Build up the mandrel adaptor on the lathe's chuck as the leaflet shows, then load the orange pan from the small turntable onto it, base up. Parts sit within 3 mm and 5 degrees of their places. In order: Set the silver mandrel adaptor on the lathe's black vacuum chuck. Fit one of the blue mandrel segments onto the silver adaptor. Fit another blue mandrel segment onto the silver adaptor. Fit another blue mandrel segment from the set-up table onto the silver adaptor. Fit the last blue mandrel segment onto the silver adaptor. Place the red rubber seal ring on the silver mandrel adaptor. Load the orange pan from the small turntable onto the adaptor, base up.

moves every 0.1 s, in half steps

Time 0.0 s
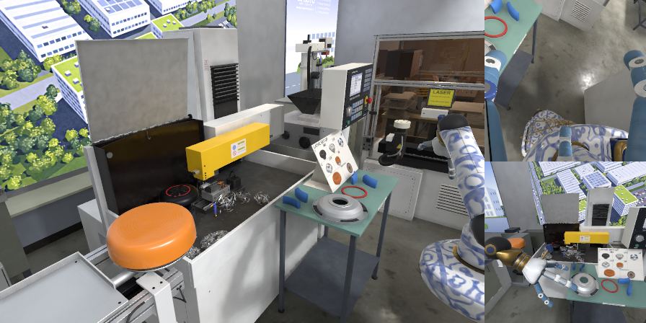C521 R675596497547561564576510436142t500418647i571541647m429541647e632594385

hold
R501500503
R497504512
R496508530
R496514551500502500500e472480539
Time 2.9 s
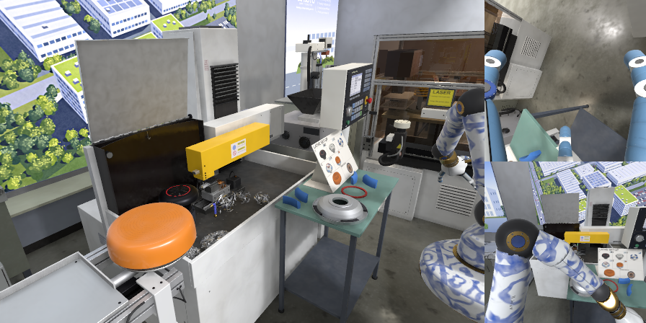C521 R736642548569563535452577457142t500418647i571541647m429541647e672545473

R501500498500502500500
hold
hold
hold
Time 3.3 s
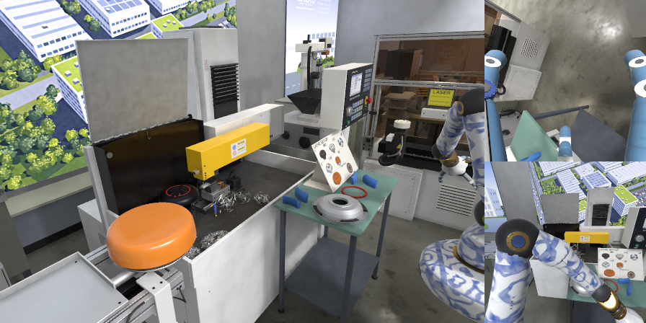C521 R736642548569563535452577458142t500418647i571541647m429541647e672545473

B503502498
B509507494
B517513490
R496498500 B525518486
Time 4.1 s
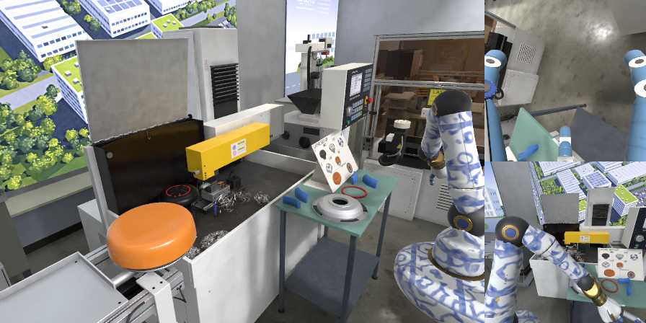C521 R720642540572563529448577462142t500418647i571541647m429541647e651545471

B548534472
B549534471
B547533472
B545532473
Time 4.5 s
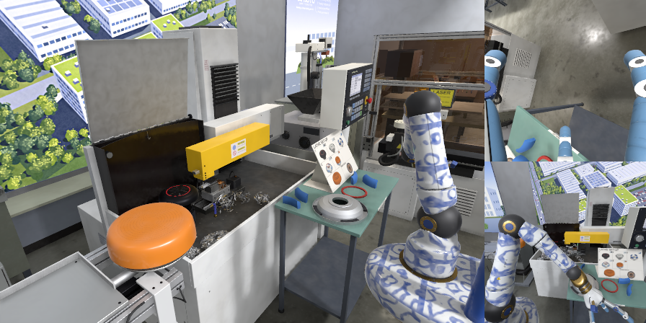C521 R704642534574563522445577467142t500418647i571541647m429541647e630545471

B541529476
B535525480
B529522483
B521516487
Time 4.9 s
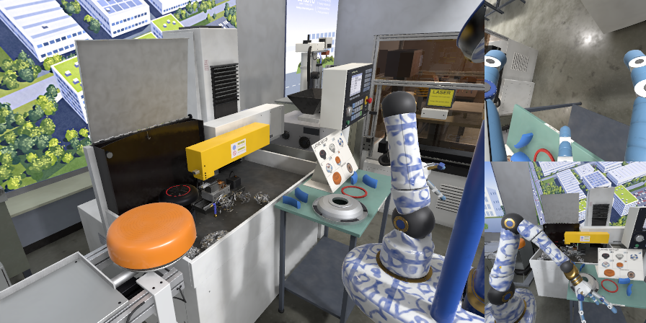C521 R692642531576563518443577470142t500418647i571541647m429541647e613545472

B514510492
hold
B503501499
B506501500
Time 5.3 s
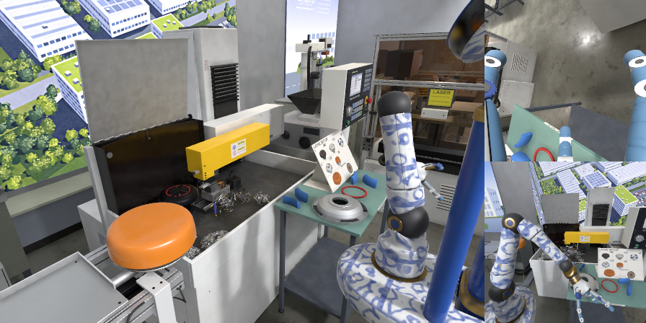C521 R690642531576563517443577470142t500418647i571541647m429541647e609545473

B512502500
B517502500
B522503500
B526503500
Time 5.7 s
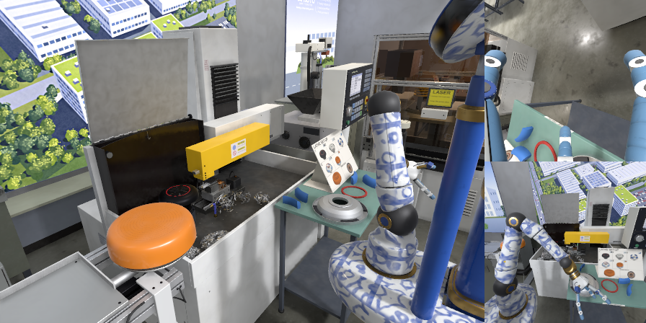C521 R683642535576563517443577470142t500418647i571541647m429541647e603545476

B530504500
B534505500
B538506500
B541506500
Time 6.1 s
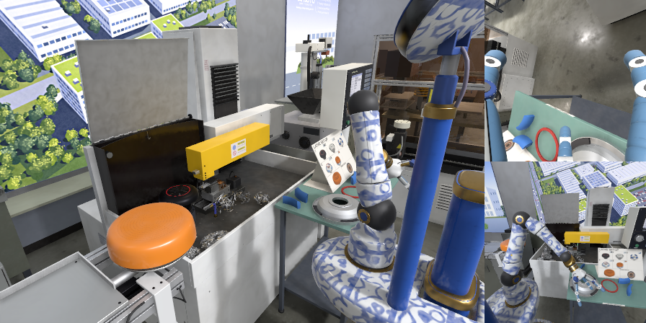C521 R670642543576563517443577470142t500418647i571541647m429541647e591545484

B545506499
B547506499
B549507500
B549507500
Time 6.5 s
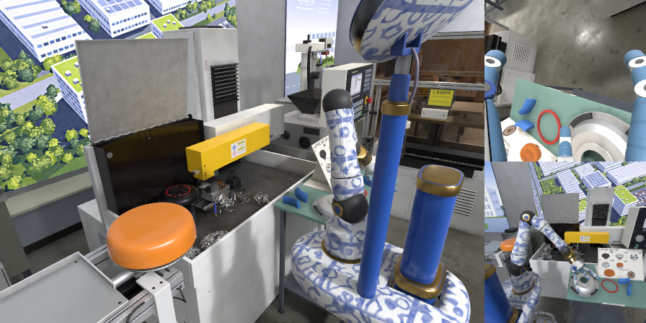C521 R652642553576563517443577470142t500418647i571541647m429541647e574545494

B551507500
B551507500
B551507499
B551507499
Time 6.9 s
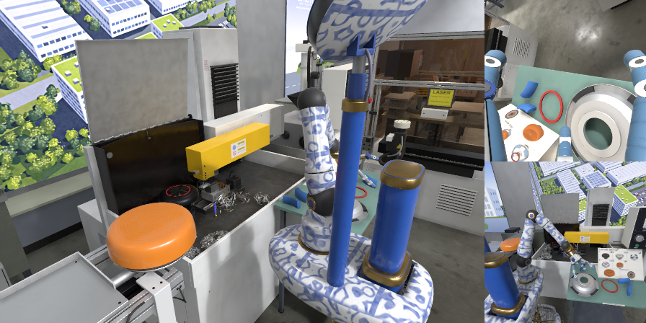C521 R634642565576563517443577471142t500418647i571541647m429541647e555545506

B549507500
B548507500
B545506500
B543506500
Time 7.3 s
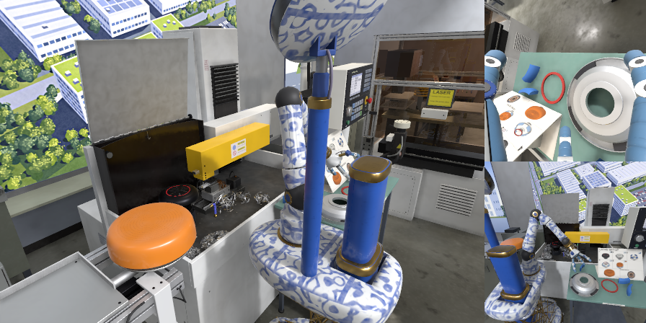C521 R617642575576563517443577471142t500418647i571541647m429541647e538545516

B539505500
B537505499
B532505500
B528504500
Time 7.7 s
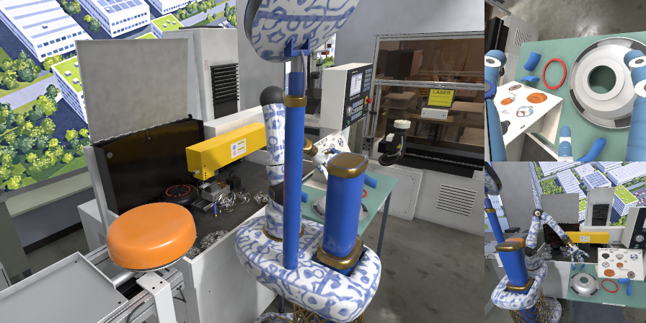C521 R604642583576563517443577471142t500418647i571541647m429541647e524545524

B523503500
B519503500
B514502500
B509501500
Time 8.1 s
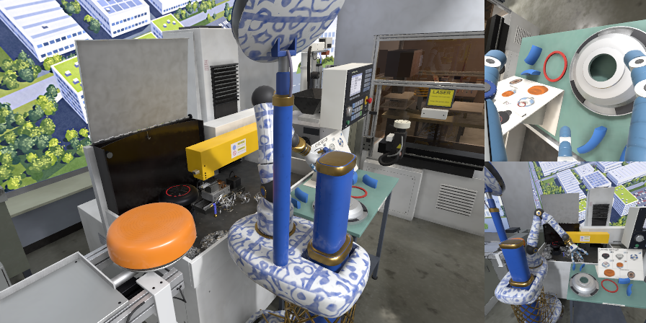C521 R597642587576563517443577471142t500418647i571541647m429541647e517545529

hold
hold
hold
hold
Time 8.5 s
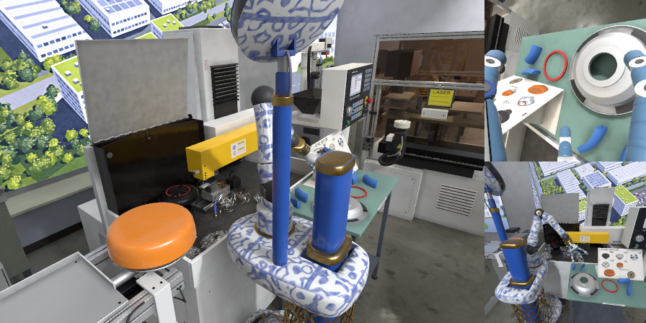C521 R597642587576563517443577471142t500418647i571541647m429541647e516545529

hold
R503500499500502500500
R511498497503508499500
R524498495506518501500e509504512
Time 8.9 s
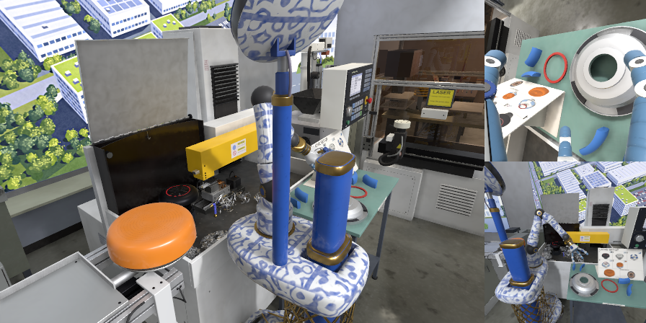C521 R599642587576563515442577474142t500418647i571541647m429541647e516546530

R538498490510528503500e518508520
R549502485514536504500e523512528
R553506480516544505500e531514534
R559514475518554508500e542518539
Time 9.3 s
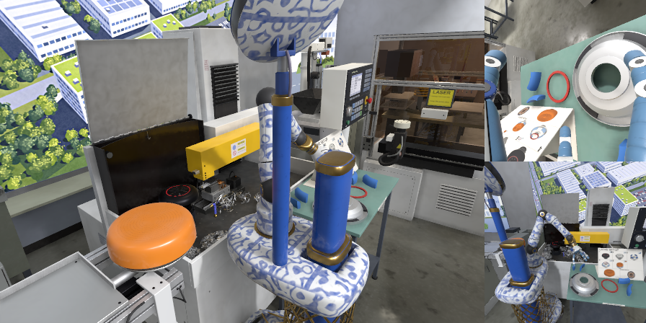C521 R609643583576565499435576500142t500418647i571541647m429541647e521548536

R561524471521560512500e554522539
R560534466523564516500e565526536
R556542464526568520500e575528530
R551552465527568525500e585530522
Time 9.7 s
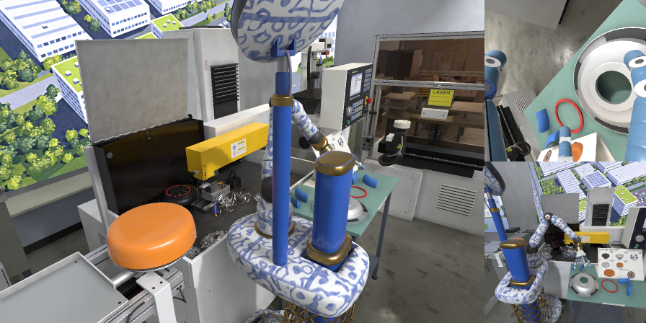C521 R621651575561576477437564545142t500418647i571541647m429541647e535553544

R543558470529570529500e593530511
R536558475533568531500e598530500
R532556482536568533500e599532486
R529550489537564536500e596532475
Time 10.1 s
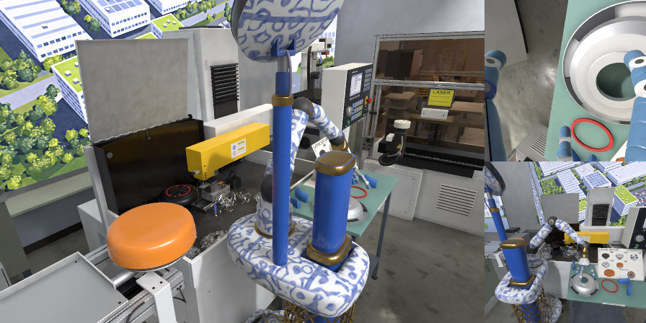C521 R627664570528592474459536584142t500418647i571541647m429541647e555560545

R527538497538558534500e591530468
R527526502536550530500e579526461
R525518505533544527500e568524459
R524508507531536523500
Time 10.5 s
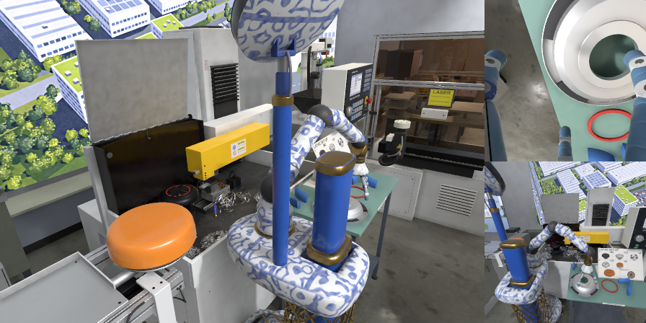C521 R632669572501600492489508599142t500418647i571541647m429541647e572567538

R522502506527528518500
R515500502518518513500
R508498502510508506500
hold
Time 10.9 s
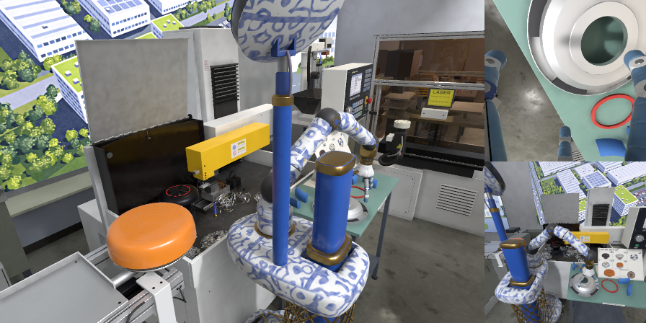C521 R635669573492600504500496600142t500418647i571541647m429541647e578569533

hold
R501500498500500500500
R501502498t500506500i495497500m505497500
R498508499t500512500i490494500m510494500
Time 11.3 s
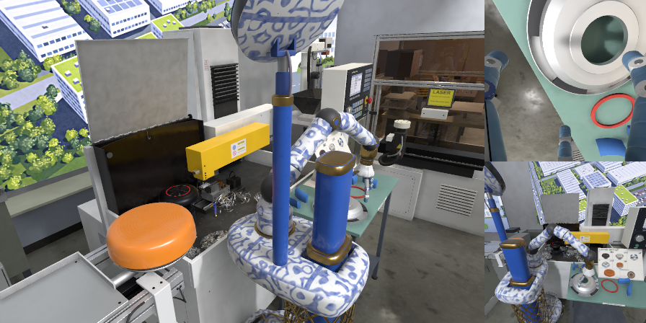C521 R635669573492600504500496600140t500422647i567539647m433539647e578569533

R498514499t500511500i490494500m510494500
R498520499t500509500i491495500m509495500
R498526499t500506500i491495500m509495500
R498528499t500505500i491495500m509495500
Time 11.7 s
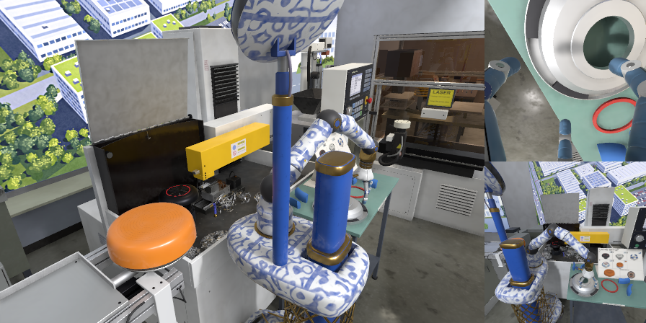C521 R635674573492600504500496600112t500434647i555532647m445532647e579571533

R498530499t500505500i497498500m503498500
R498530499t500507500i497498500m503498500
R498530499t500505501i489494500m511494500
R498530499t500498500i499500500m501500500
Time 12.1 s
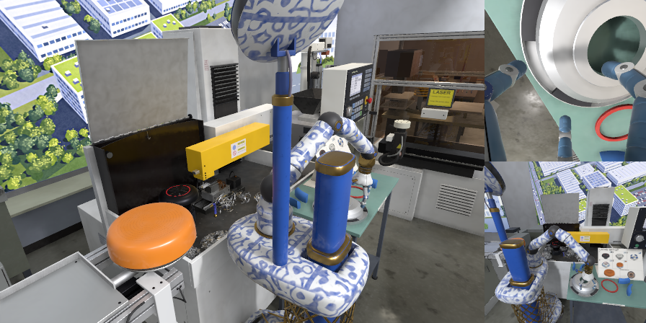C521 R634681573492600504500496600095t500441648i547527647m453527647e581574535

R498532499t500501499i501501499m499501499
R497530501
R497530501
R498530499i501500500m499500500
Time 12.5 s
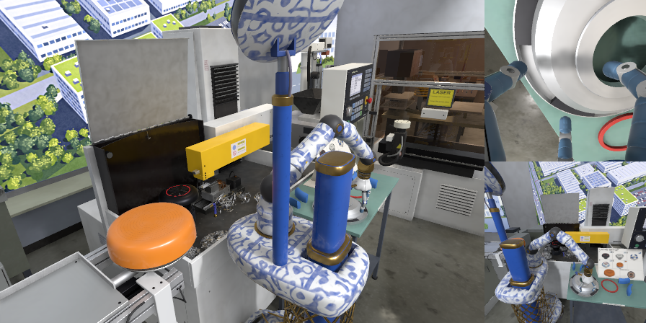C521 R634687573492600504500496600100t500442646i550529646m450529646e583577536

R498526499
R500524500
R500522500
R500516500
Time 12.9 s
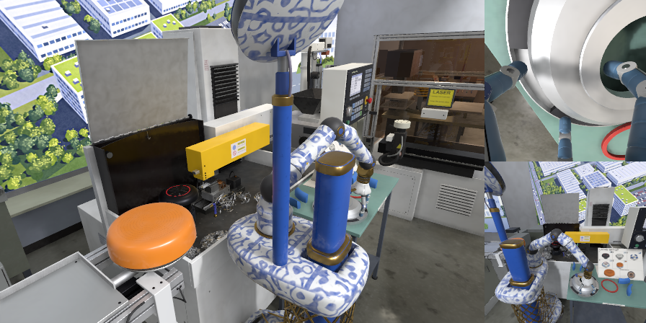C521 R634693572492600504500496600100t500442646i551529646m449529646e584580537

R500510500
R500506500
R500504500
hold
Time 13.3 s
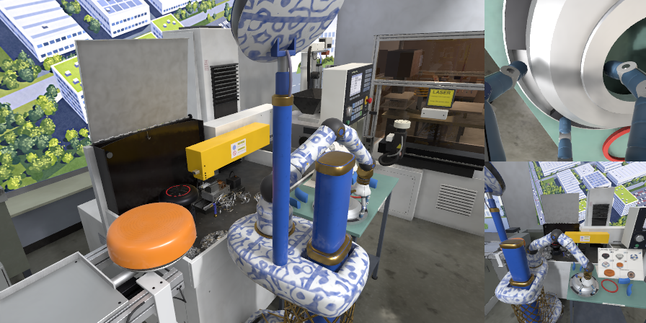C521 R634694572492600504500496600100t500442646i551529646m449529646e585581537

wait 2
Rt500505500i495497500m505497500
hold
Ri495497500m505497500
Rt500502500i495497500m505497500
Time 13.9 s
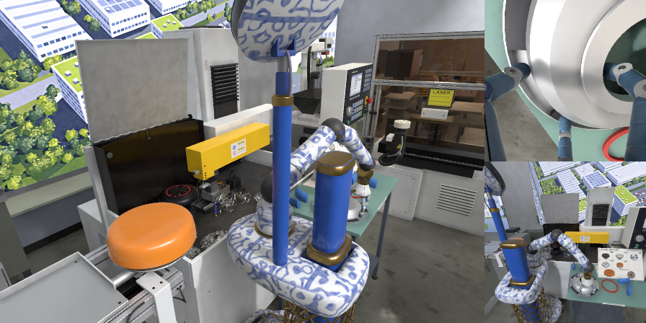C521 R634694572493600504500496600091t500446646i546526646m453527646e585581537

Ri495497500m501500500
Rt500502500i495498500
Rt500499500i496498500
Ri496498500
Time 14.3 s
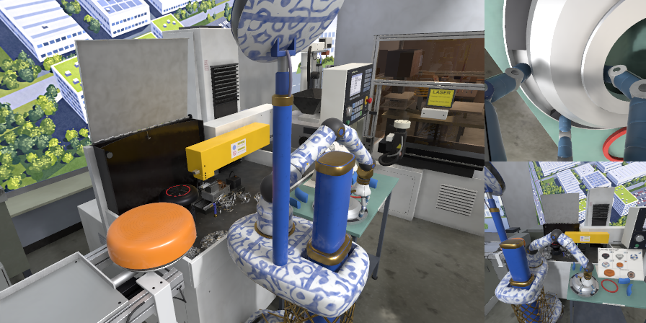C521 R634694572493600504500496600086t500447646i540524646m454526646e585580537

Ri496497500
Rt500499500i496497500
Ri496497500
Rt500505500i496498499m505497500
Rt500515499i485491496m518490498
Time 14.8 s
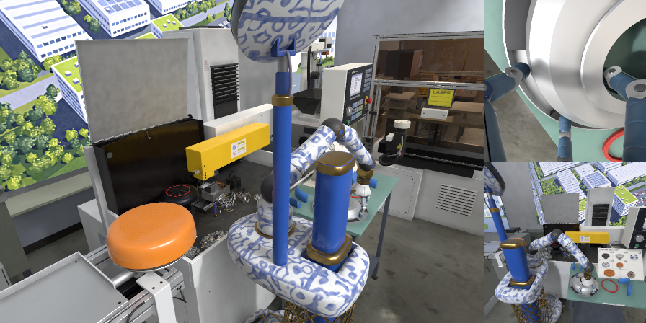C521 R634694573493600504500496600083t500446646i536521646m454526646e585580537

Rt500523497i474485491m529484494
Rt500524496i471483489m532483492
Ri471484488m530486492
Ri471484489m529492493
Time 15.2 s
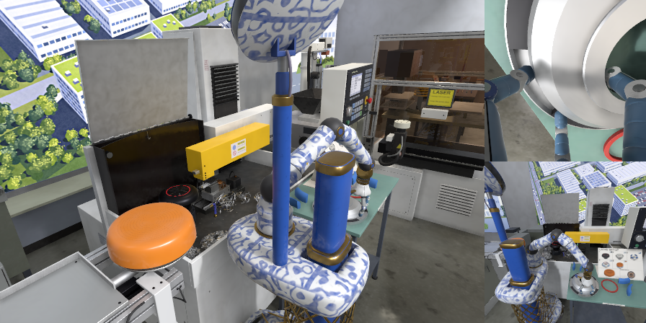C521 R634694572494600503500497600071t500453646i535520646m460515645e584580537

Ri473483489m527499494
R496498502i473483490m527500494
R496496502
R496492502i474482490m528501494
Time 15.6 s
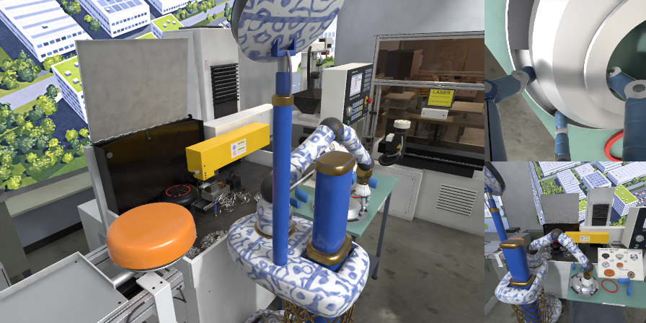C521 R634694572495600503500497600070t500454646i535520646m460516646e584580538

R498484503
R499474502m529501493
R500458500
R498442499
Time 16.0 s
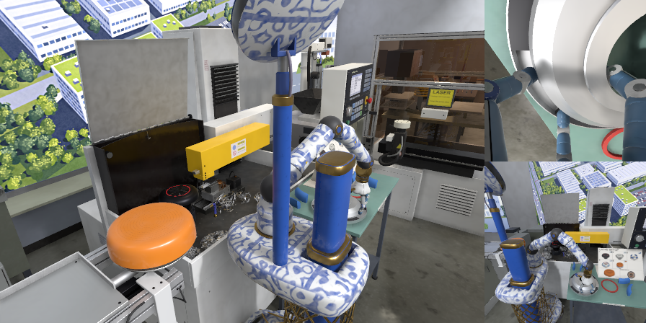C521 R634691573496600502500498600070t500456646i538520647m463519646e582578538

R497422501t500515497i470482488m527501493
R494416506
R482424515
R467440529
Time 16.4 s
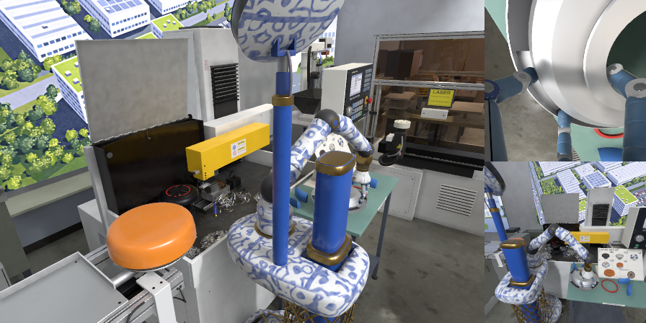C521 R632676574496600503500497600070t500457646i539519647m464520646e577570535

R448456546t500513497i468483488m527501493
R431470562
R419478571
R413482569
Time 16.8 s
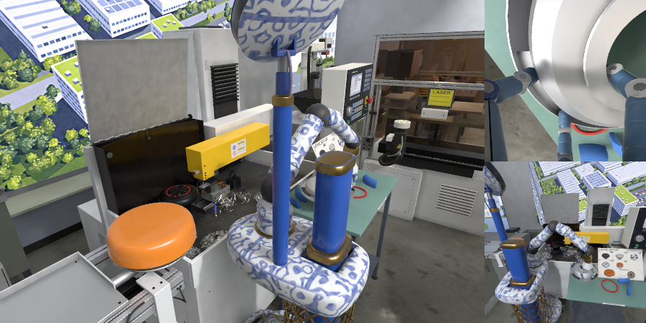C521 R619671586496600502500498600069t500457646i539520647m464520646e569566540

R410482566t501511498i468484488m526502493e473490514
R406482561
R404482557
R400482552
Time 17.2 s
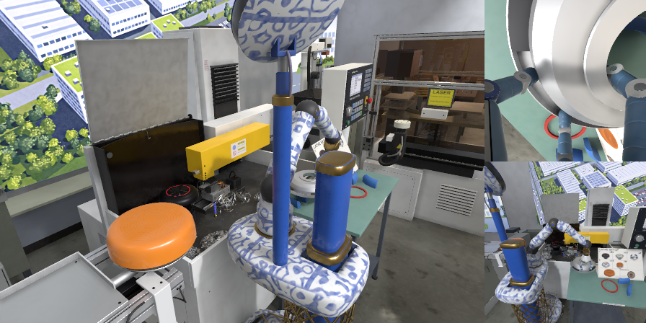C521 R599669599496600502500498600070t500457646i539520647m464520646e559563544

R400480548
R398480542t501511498i467485488m525501494
R394482537
R393482532
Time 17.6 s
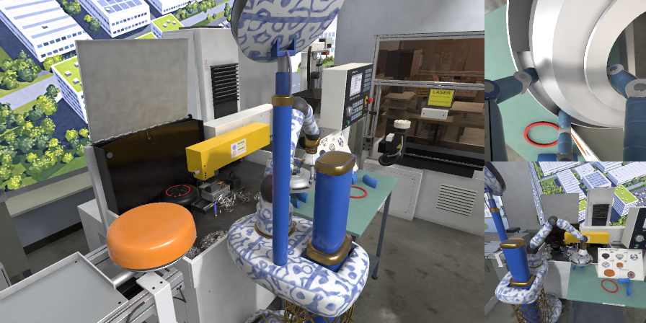C521 R577667609496600502500498600070t500457646i539521647m463520646e549560547

R390480528
R389480523t501510498m525501494
R388480517
R390480509
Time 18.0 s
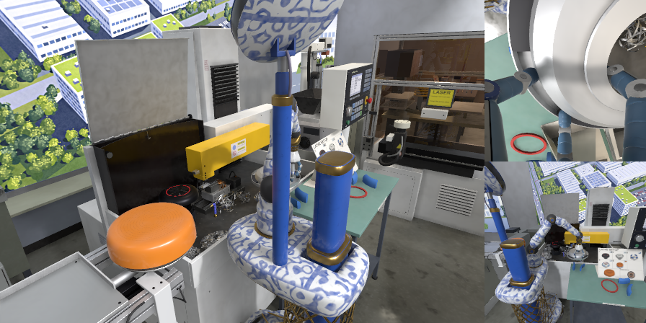C521 R554665614496600502500498600070t500457646i539521647m463520646e538557548

R390480505
R387480498502500508500
R387480494
R386480489
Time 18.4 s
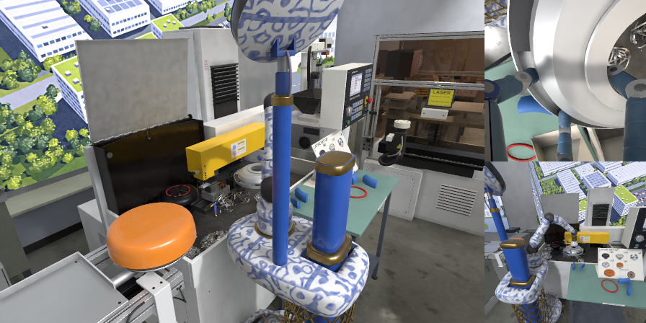C521 R530663614497600501500499600070t500458646i538521647m463520646e528554546

R390480482505500508500
R389478476t501510499i467485488
R391480468t501510499
R393478465t501510499
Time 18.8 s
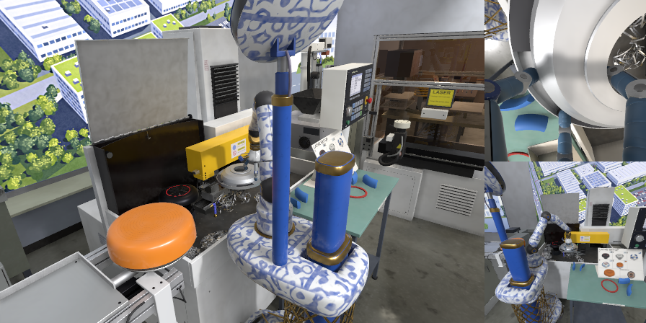C521 R506660609498600502500498600070t500458646i538521647m463521646e518552542

R397480458t501509498
R397478453t501509498
R401480447t501509498
R403478440
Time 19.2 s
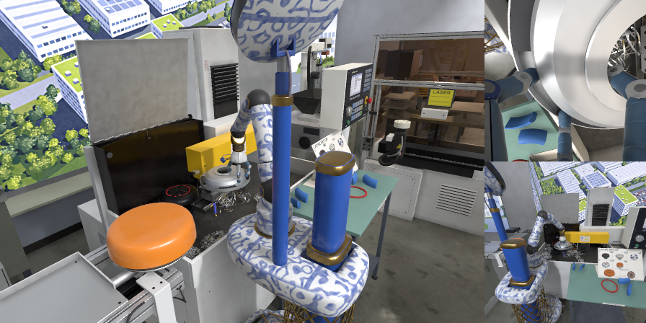C521 R485658599498600502500498600070t500458646i538522647m463521646e511549536

R409478434
R412478432
R416480430e493486468
R418480431502500508500e494488471
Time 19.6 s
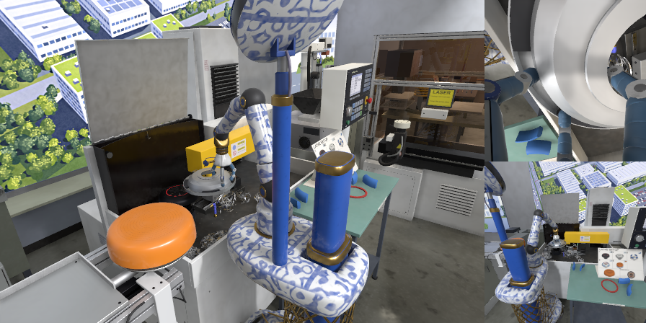C521 R466656585498600502500498600070t500458646i538522647m463521646e506547529

R420480443
R417484463
R416486485
R414488505
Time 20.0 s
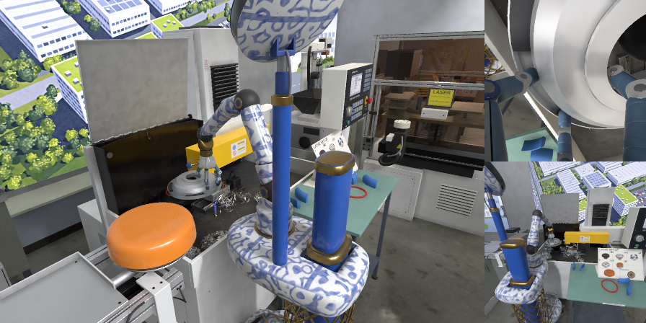C521 R449654576498600501500499600070t500458646i538522647m463521646e500548529

R414490516
R415490522
R420490522
R426490519
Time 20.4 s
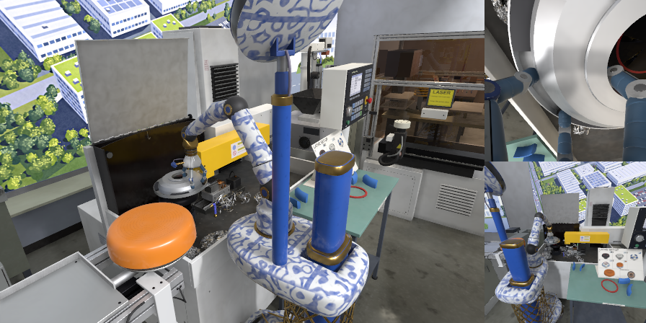C521 R430654580499600501500499600070t500458646i538522647m463521646e489556535

R442490515
R462488510
R481488505
R494488503
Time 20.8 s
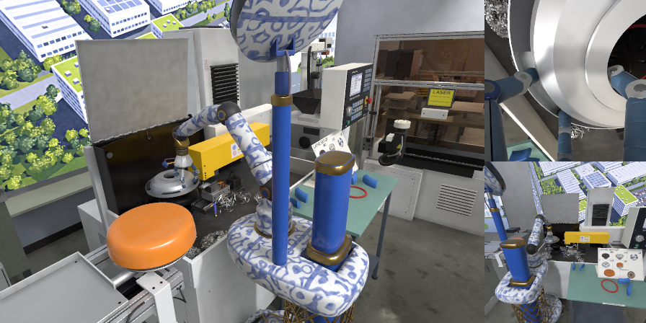C521 R421654583498600501500499600070t500458646i538522647m463521646e483561538

hold
Rt501509498i467485487m526500493
hold
R501492503505500508500
